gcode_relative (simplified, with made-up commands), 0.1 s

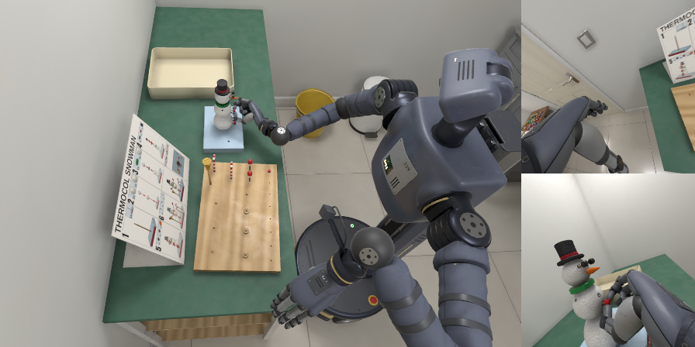R 555 -447 117, 92 -26 -29, -13 -91 39, 1, tips 17 34 106, 19 57 108, 7 44 65, -10 43 58, -22 41 52. L 462 316 349, 0 0 -100, -92 -38 0, 96, tips 15 12 123, 21 -106 124, 4 -106 125, -13 -107 122, -28 -104 102. Base. Camera 619 469 1090, -12 -53 -84, -99 11 7

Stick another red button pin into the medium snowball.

T1 G91 G1 X0.0 Y0.0 Z0.0 A0.0 B0.0 C0.0 S5.2
T1 M100 (thumb) 0.0 -1.5 0.4
T1 M100 (index) -0.1 1.5 0.1
